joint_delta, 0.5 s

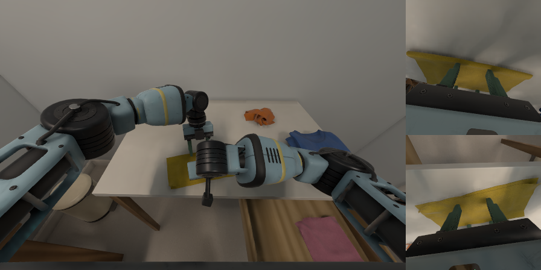R joints 95 18 -81 116 49 -98 80, 444 -7 842, 34 6 -94, -19 98 -1, 58. L joints 117 3 -105 54 116 -87 -120, 543 13 842, -34 -6 -94, 20 -98 -1, 60. Torso joints 388. Base. Head 0 46. Camera 202 0 1292, 70 0 -72, 0 -100 0

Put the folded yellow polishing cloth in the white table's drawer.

R496501496492494508495500 L492500499502495506502500 B500500500 E500500
